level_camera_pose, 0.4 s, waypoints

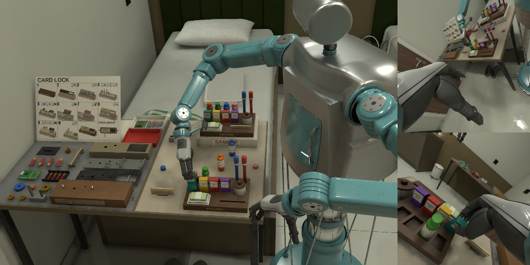R -120 968 1177, 9 98 -19, -12 -18 -98, 15, tips 15 32 124, 24 62 125, 6 61 126. L 125 810 743, 0 100 0, 72 0 -69, 96, tips 15 12 123, 21 -106 124, 4 -106 125. Base. Camera 1854, -5 55 83, 100 9 0
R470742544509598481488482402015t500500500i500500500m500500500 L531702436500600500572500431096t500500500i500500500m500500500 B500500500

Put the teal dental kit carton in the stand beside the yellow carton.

R472745541500600498489498401000t500506499i500498500m500497499
